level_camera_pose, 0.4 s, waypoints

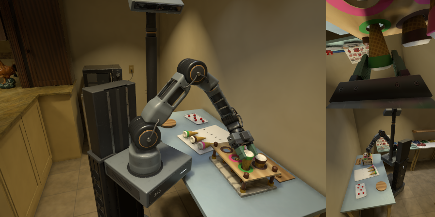R 382 495 698, 26 58 -77, 95 -1 32, 50. Base. Camera 1522, 0 37 93, 100 -1 0
R595624425526558423595499532050 B500500500

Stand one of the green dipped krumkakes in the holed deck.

R595631425526559423595499532045
